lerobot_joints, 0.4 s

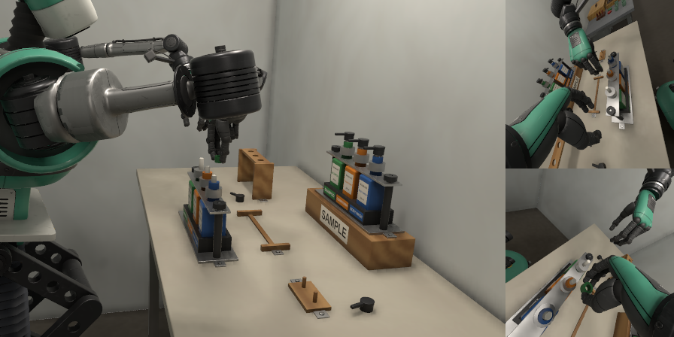R joints 116 41 -103 104 121 -54 -34, 458 -17 1001, 1 -1 -100, 4 100 -1, 15, tips 14 31 124, 24 61 125, 6 61 125, -10 42 56, -22 42 51. L joints 117 65 -98 107 120 -65 -32, 471 173 1041, -1 -1 -100, -33 95 0, 45, tips 15 -17 124, 24 -77 125, 6 -77 125, -10 -40 66, -22 -40 59. Torso joints 231. Base. Camera -45 -1045 1293, 48 83 -27, 87 -49 6
{"right_j1.pos": 115.5, "right_j2.pos": 41.1, "right_j3.pos": -102.7, "right_j4.pos": 103.6, "right_j5.pos": 121.5, "right_j6.pos": -54.1, "right_j7.pos": -34.2, "right_grip.pos": 16, "right_thumb_x.pos": 14.3, "right_thumb_y.pos": 30.6, "right_thumb_z.pos": 123.9, "right_index_x.pos": 23.7, "right_index_y.pos": 61.3, "right_index_z.pos": 125.5, "right_middle_x.pos": 6.2, "right_middle_y.pos": 60.7, "right_middle_z.pos": 124.8, "right_ring_x.pos": -10.5, "right_ring_y.pos": 42.5, "right_ring_z.pos": 55.7, "right_little_x.pos": -22.1, "right_little_y.pos": 41.5, "right_little_z.pos": 51.2, "left_j1.pos": 117.3, "left_j2.pos": 65.1, "left_j3.pos": -98.3, "left_j4.pos": 107.1, "left_j5.pos": 120.0, "left_j6.pos": -64.7, "left_j7.pos": -32.1, "left_grip.pos": 47, "left_thumb_x.pos": 15.4, "left_thumb_y.pos": -16.9, "left_thumb_z.pos": 124.2, "left_index_x.pos": 24.1, "left_index_y.pos": -77.1, "left_index_z.pos": 125.3, "left_middle_x.pos": 6.3, "left_middle_y.pos": -77.0, "left_middle_z.pos": 125.3, "left_ring_x.pos": -9.7, "left_ring_y.pos": -40.1, "left_ring_z.pos": 65.9, "left_little_x.pos": -21.8, "left_little_y.pos": -39.6, "left_little_z.pos": 59.4, "t1.pos": 231.2, "forward.pos": 0.0, "left.pos": 0.0, "turn_left.pos": 0.0}

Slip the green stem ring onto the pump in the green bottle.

{"right_j1.pos": 111.3, "right_j2.pos": 25.7, "right_j3.pos": -96.6, "right_j4.pos": 90.3, "right_j5.pos": 128.1, "right_j6.pos": -62.2, "right_j7.pos": -48.1, "right_grip.pos": 0, "right_thumb_x.pos": 15.7, "right_thumb_y.pos": 45.2, "right_thumb_z.pos": 119.5, "right_index_x.pos": 22.3, "right_index_y.pos": 53.2, "right_index_z.pos": 123.0, "right_middle_x.pos": 5.8, "right_middle_y.pos": 54.3, "right_middle_z.pos": 122.6, "right_ring_x.pos": -10.7, "right_ring_y.pos": 42.8, "right_ring_z.pos": 55.4, "right_little_x.pos": -21.5, "right_little_y.pos": 41.7, "right_little_z.pos": 51.9, "left_j1.pos": 119.0, "left_j2.pos": 75.8, "left_j3.pos": -99.3, "left_j4.pos": 105.5, "left_j5.pos": 112.4, "left_j6.pos": -65.1, "left_j7.pos": -23.3, "left_grip.pos": 47, "left_thumb_x.pos": 15.5, "left_thumb_y.pos": -16.7, "left_thumb_z.pos": 124.2, "left_index_x.pos": 24.0, "left_index_y.pos": -77.2, "left_index_z.pos": 125.3, "left_middle_x.pos": 6.2, "left_middle_y.pos": -76.7, "left_middle_z.pos": 125.3, "left_ring_x.pos": -9.7, "left_ring_y.pos": -40.2, "left_ring_z.pos": 65.7, "left_little_x.pos": -21.4, "left_little_y.pos": -39.3, "left_little_z.pos": 59.0, "t1.pos": 231.2, "forward.pos": 0.1, "left.pos": 0.0, "turn_left.pos": 0.0}
